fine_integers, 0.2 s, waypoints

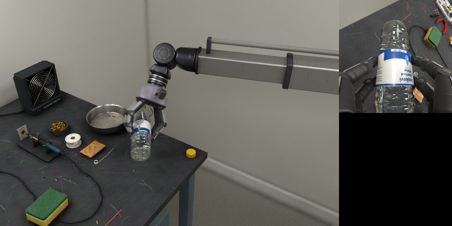R 327 958 107, -54 43 -72, 4 87 48, 50, tips 19 -34 146, 18 31 146, -18 27 145, -18 -30 146. Camera -490 1025 745, 81 -15 -57, -19 -98 0
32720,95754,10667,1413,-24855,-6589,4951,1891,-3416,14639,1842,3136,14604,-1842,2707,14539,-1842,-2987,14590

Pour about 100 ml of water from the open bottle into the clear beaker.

32698,95741,10981,1262,-24612,-6413,3469,1876,-1634,14239,1842,719,13906,-1842,493,13844,-1842,-589,13890
